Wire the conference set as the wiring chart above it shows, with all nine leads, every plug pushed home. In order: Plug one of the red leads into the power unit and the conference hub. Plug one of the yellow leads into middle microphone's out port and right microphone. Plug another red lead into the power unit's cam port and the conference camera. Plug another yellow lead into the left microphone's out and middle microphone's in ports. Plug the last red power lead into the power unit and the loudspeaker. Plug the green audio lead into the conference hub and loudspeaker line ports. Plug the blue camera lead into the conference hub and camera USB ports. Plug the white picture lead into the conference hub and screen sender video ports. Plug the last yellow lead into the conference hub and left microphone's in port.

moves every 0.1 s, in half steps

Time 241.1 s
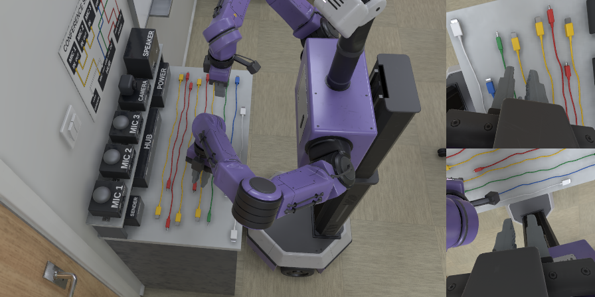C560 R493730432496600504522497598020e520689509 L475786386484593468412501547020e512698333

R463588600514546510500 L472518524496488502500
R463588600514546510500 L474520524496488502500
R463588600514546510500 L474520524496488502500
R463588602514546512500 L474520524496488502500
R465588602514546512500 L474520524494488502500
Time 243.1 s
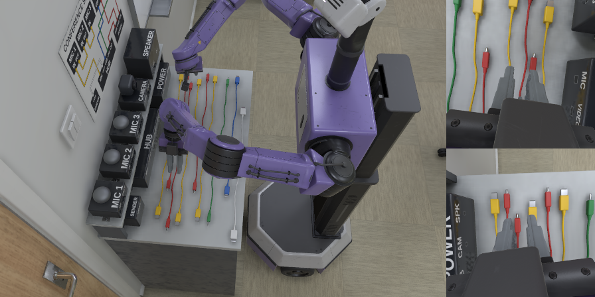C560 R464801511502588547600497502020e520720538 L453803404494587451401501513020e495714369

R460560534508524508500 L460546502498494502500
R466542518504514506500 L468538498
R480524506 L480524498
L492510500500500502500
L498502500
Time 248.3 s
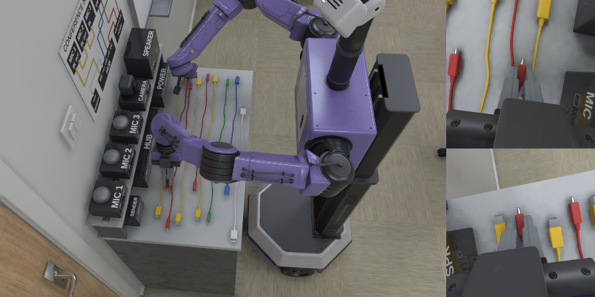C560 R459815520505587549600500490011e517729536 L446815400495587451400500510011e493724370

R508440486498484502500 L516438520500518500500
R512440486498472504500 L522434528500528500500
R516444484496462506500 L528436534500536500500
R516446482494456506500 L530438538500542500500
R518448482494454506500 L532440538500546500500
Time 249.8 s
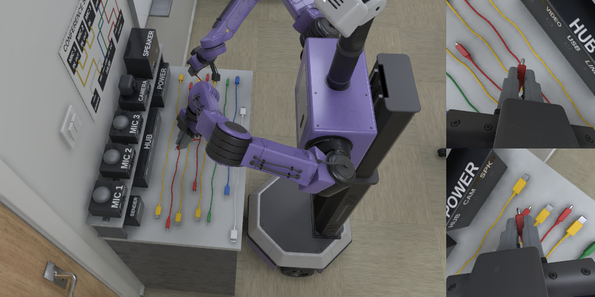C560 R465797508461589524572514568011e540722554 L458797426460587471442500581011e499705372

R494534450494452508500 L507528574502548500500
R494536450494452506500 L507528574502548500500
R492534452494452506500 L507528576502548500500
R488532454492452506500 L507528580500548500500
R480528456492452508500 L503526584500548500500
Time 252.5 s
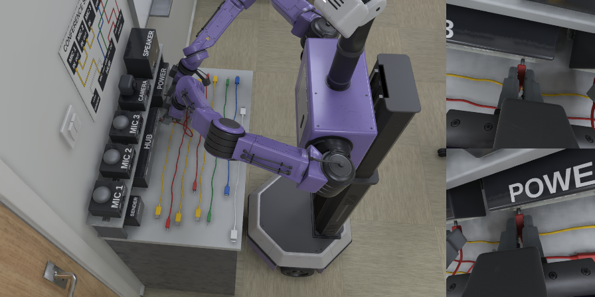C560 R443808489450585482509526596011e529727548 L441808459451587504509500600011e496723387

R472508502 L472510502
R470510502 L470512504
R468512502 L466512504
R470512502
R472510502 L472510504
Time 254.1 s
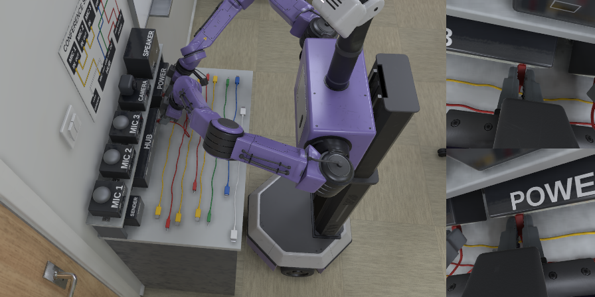C560 R441809489450584482509526596011e529727547 L439808460451587504509500600016e496723387

hold
hold
L500500498
R500500498 L500498498
R504494500 L502494498
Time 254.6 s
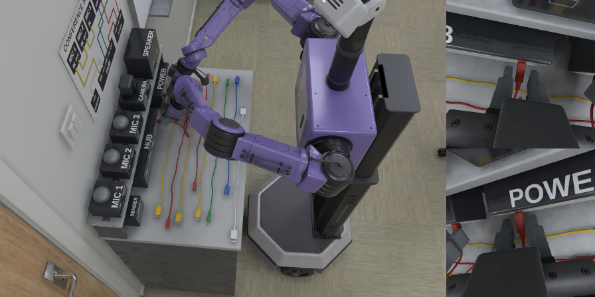C560 R442808489450585482509526596023e529727548 L440808460451587504510500600023e496723387

R512486500 L514484498
R524476502 L530474496
R532474504 L548468494500498500500
R536474506500504500500 L562466489500494500500
R536482510500512498500 L566470479500488500500
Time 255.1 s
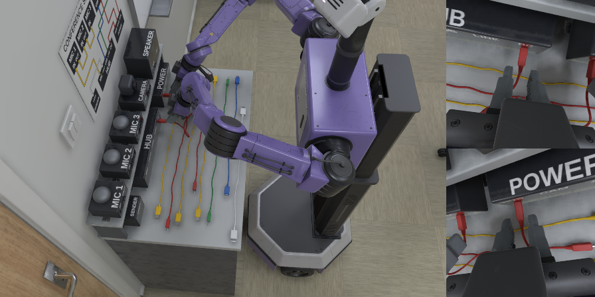C560 R447804490449584482510526596023e533725550 L447802458451587504508500600023e496718385

R532486514502522498500e522504514 L560476461500478500500
R532490516502532496500e514500508 L543486440500468500500
R530490514504540496500e506500504 L523494420500458498500
R530490512504544498500e500490498 L505500406500454498500
R528492512504548498500e494492496 L495502398498452498500
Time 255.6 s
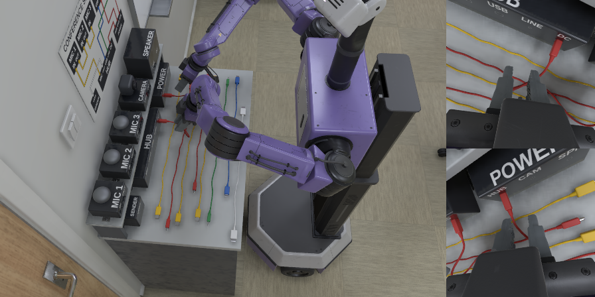C560 R454802493449586496533524591023e536725552 L454800445452587493484499599023e497710379

R528492514504548496503e488486490 L493504396498450500503
R526494516504548496500 L491504396498450500500
R522496518504546496500 L493504400498450500500
R518498520504546496500 L493504406500452500500
R512500522504548496500 L495504408500452500500
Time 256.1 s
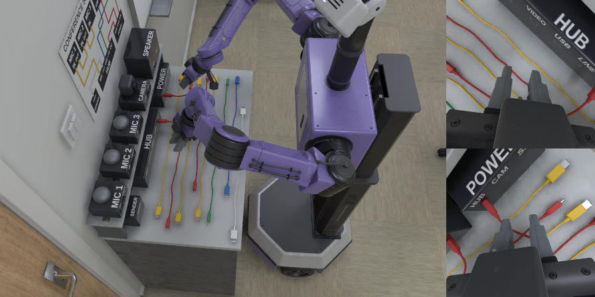C560 R458801496452587513559521578026e534722550 L453800427456587478455500589026e497708371

R508502526506548496500 L495502410500452500500
R506502528506548496500 L495502412498452500500
R506502526504546496500 L495502414498452500500
R508502526504546496500 L495502416498452500500
R508502526504548496500 L497504414498452500500
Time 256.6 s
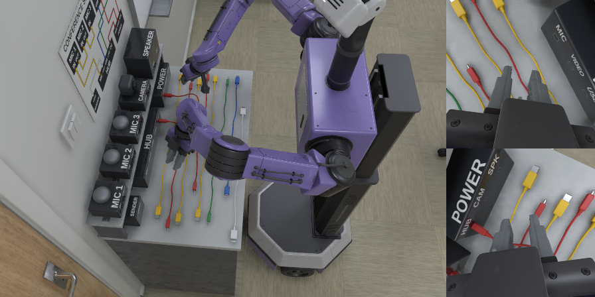C560 R459801502462587531583517553026e528720546 L452801408467587463426500567026e498707364

R508502528504548496500 L497502412498452500500
R508502530504548496500 L497504410498452500500
R510502530504548496500e482502486 L497502408500452500500
R510500532504546496500e482502484 L497504408500452500500
R504504532504546496500e480508484 L491506414500452500500
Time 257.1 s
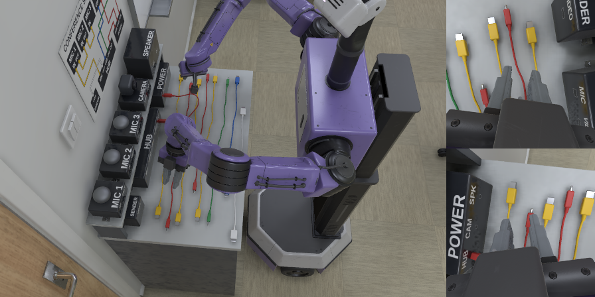C560 R461801508478587544596513523026e524719542 L451802389481587454408500539026e498708356

R494512530504546496500 L481514424498452500500
R476524528504544496500 L467524444498454500500
R458536524504540496500 L450536466498460500500
R450540520504530498500 L444540483500470500500
R454534514502520498500 L452536494500482500500
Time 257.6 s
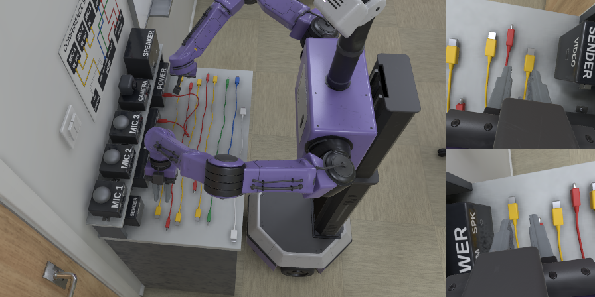C560 R455807513493586550599510495026e517723536 L443808380495587450401501511026e496714355

R468522508 L466524498500490502500
R484510504
hold
hold
hold
R498504502 L500504498
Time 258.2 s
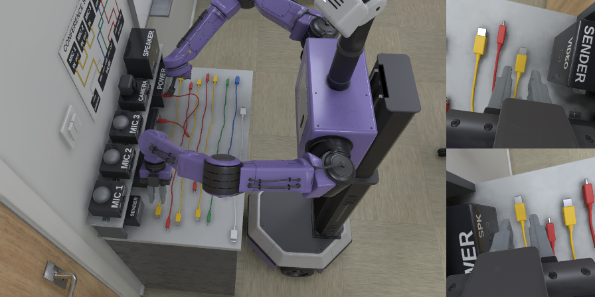C560 R452809514495586551599510493026e514725533 L440810380496586450400500508026e494718358

R498510504 L498510494
R498518510500502500500 L498518490
R500526514 L498526486
R498534520 L498534480
R498540524 L498538478
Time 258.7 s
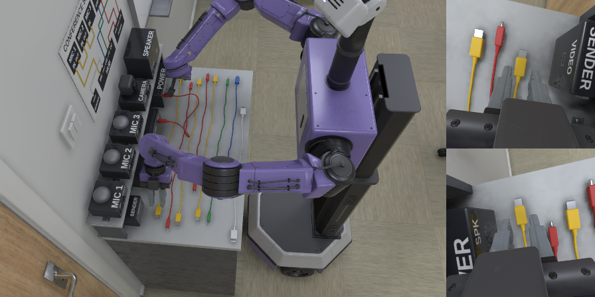C560 R452813516495586551599510492026e514727533 L440813378496586450400500509026e494720357

R498534520 L498536480
R500526514 L498526484
R500514508500500502500
hold
R500502502
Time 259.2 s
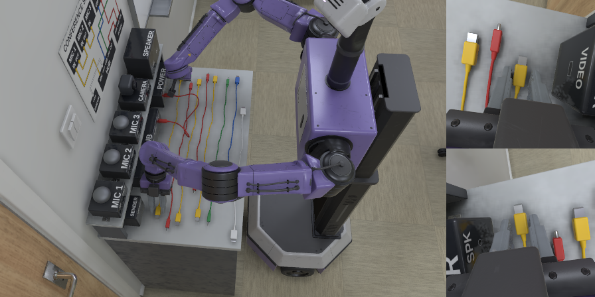C560 R451818519495586551599511492026e514730533 L439818375496587450400500509026e494723356

hold
hold
R500502502500500500474 L500502498500500500474
hold
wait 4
R498494500 L500494502
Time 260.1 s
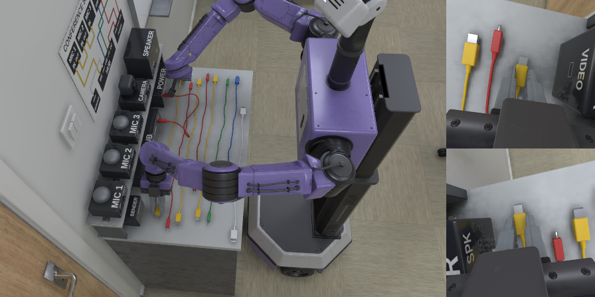C560 R451818519495586550599511492016e514730534 L440818375496587450400500508016e494723356

R500484496 L500484504
R504464490502498500500 L504466506500502500500
R514448478500494500500 L510452508500506500500
R528438462500484498500 L522444508500516500500
R545438446500472498500 L534446506500528500500
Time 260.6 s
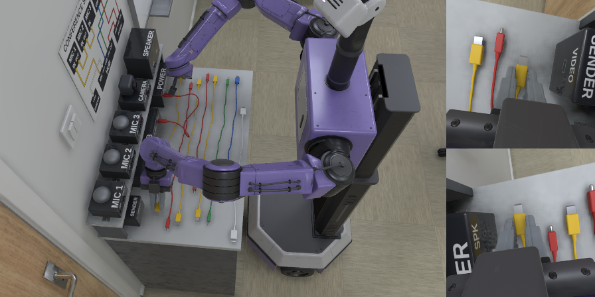C560 R453811516493586550599511495016e516726535 L441812376494587450401500512016e495718355

R557442433502462498500 L544452504500538500500
R565444425502456498500e526458516 L548458502500544500500
R569446421502454496500e524464514 L552460503500546498500
R571446419500454496500 L552460503500546498500
R569448417500454496500 L554460505500546498500
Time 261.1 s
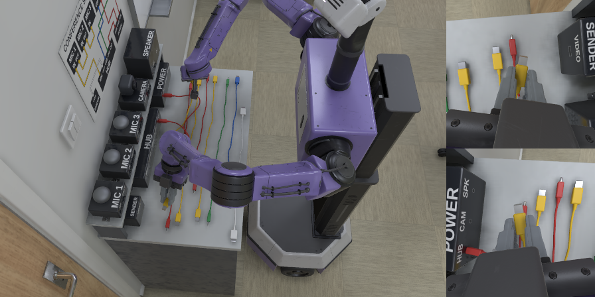C560 R465800502480586547597509524016e521717538 L450803377480587454408500540016e501707346

R563448415500454498500 L554462505500546500500
R545454410500452496500 L554462503500548500500
R523462404500452496500 L554462503500548500500
R493470398500452496500 L550462504500548500500
R471476392500452498500 L540462508500548500500e544474452
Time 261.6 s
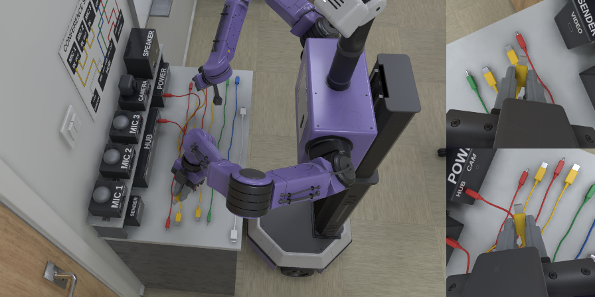C560 R474791486468586540586508551016e520711534 L460796378467587463424499565016e510698337

R457480390500452498500 L520464516500548500500e536482462
R453482388500452498500 L496464524500548498500e526488472
R453482386500452498500 L474466534500548500500e516492486
R453482386500452498500 L460466540500548500500e510496492
R453484386500452498500 L454468544500548500500e504500496
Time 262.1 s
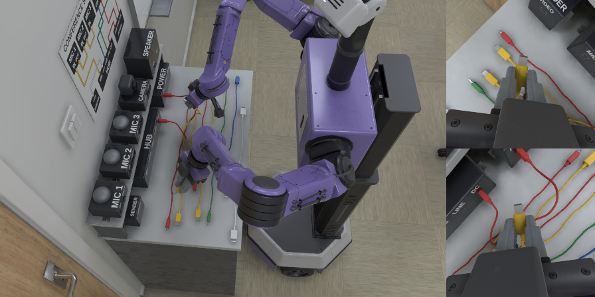C560 R466787464459587528565506576016e512709521 L461789382457587476450500587016e515695331

R451482386500452498500 L450468544500548500500
R453482386498452498500 L450470540500548500500
R451482386498452498500 L448474535500548502500
R451484392498452500500 L448484529502548502500
R445486401500452500500e479522448 L446492523502546500500
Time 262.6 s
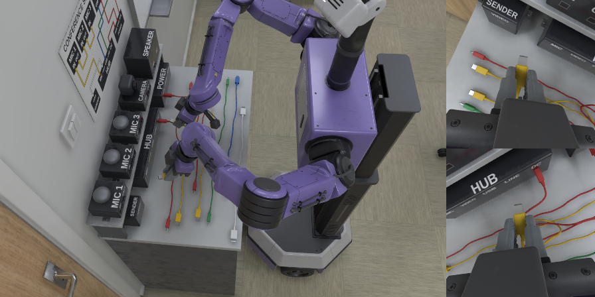C560 R455783438453588512533504594016e507710507 L450782390451587493485500599016e515696330

R435492423500456500500 L444502519502542500500
R423500445500464498500 L442504517500536500500
R416506469498474500500 L442506517500526500500
R416508485 L444504519
R432506493 L456504518
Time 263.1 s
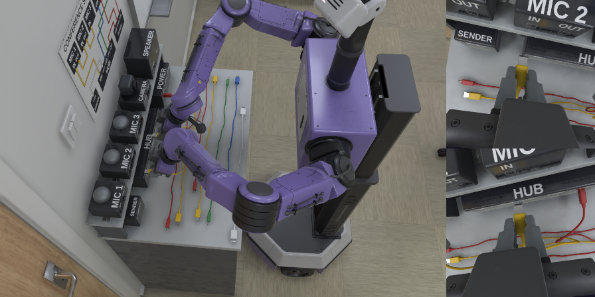C560 R441783427452588501510504599016e503716500 L438783394451587504508500600016e512700331

R452504498 L468502514
R474500498 L482500508500502502500
R488500500500500500500
hold
hold
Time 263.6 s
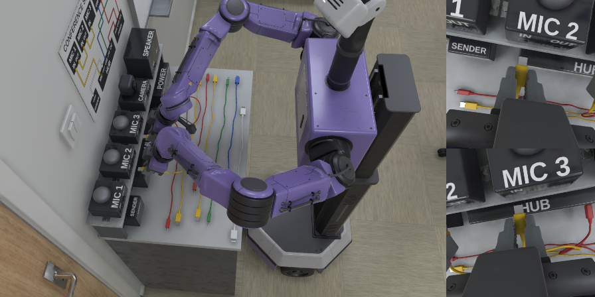C560 R435784426452588500509505599016e502718497 L434783396450587505510500600016e510701333

hold
R496498506
R492494508502500500500
R488494510
R486496506
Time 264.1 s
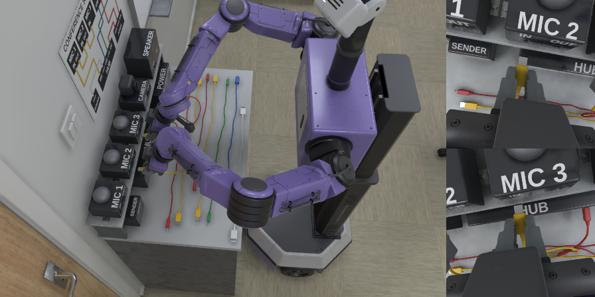C560 R434783427452588501509504600016e502718497 L434783396450587505510500600016e510701333

R486500504
R484500502
R482500502
R480502502
R478504502
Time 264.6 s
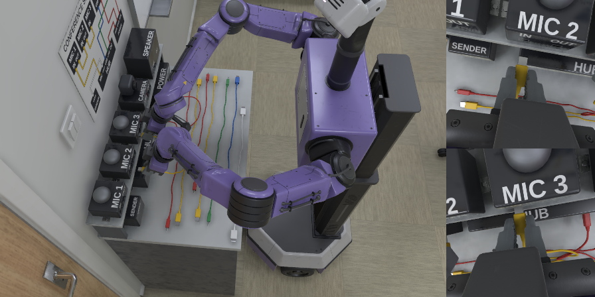C560 R431783428453588501509504599016e502718496 L434783396450587505509500600016e510701333

R474506504
R472508504
R474510504
R474510504
R482508502
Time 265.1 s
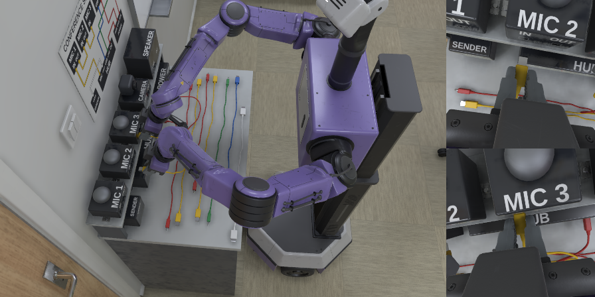C560 R428783428453588501509504600016e502720494 L435783396450586505510500600016e510701333

R490504502
R498500502
R502498500
R506498500
hold
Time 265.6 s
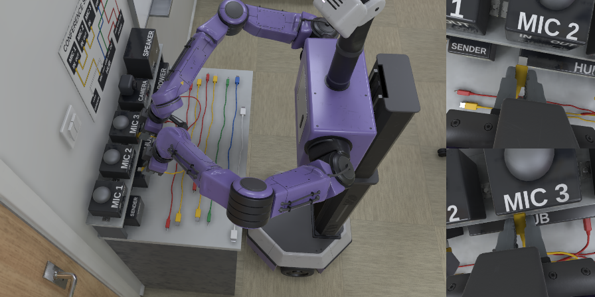C560 R428783428452588501509504600016e502719495 L434784396450587505510500600016e510701333

hold
hold
R506496500500500500512
hold
hold
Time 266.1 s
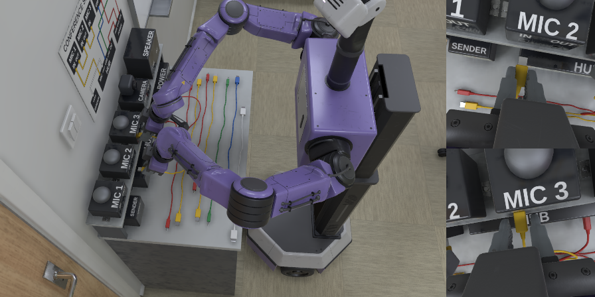C560 R429783428452588501509504600028e502719496 L434783396450587505510500600016e510701333

hold
hold
R504496500
R512488500 L500500502
R528474506 L500500512
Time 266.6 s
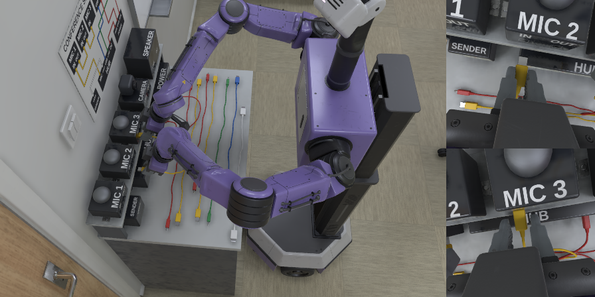C560 R430782428452588501509504600028e502718496 L434783396450587505510500600016e510701333

R546466516 L498500526
R566462537 L496498542
R577466555 L493498554500500498500
R575472559 L493498554
R564480551 L494498548
